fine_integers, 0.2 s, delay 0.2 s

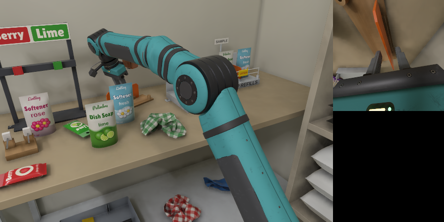R 972 178 74, 14 -31 -94, 91 41 0, 35. Base. Camera -64 383 457, 84 -33 -43, -38 -93 -2
97152,17830,7355,15435,23775,-2738,3527,0,0,0

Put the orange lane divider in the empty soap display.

97187,17788,5090,15427,23763,-2691,3527,-8,5,0
